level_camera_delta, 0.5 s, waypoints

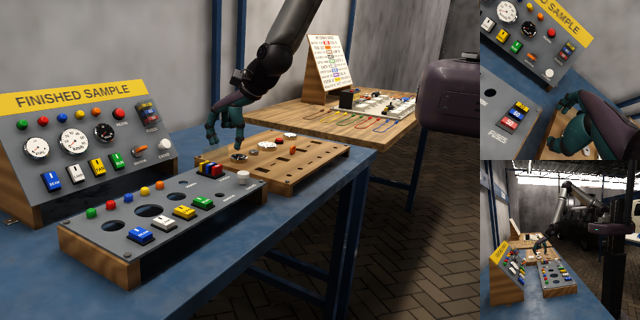R -26 263 880, 0 100 0, -83 0 57, 54, tips 15 12 124, 24 81 125, 6 81 125, -10 41 66, -22 40 59. Base. Camera 335, 1 33 94, 100 -4 0

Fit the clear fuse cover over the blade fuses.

R473509586500499500500t500500500i500500500m500501500r500499500l501500500 B500500500
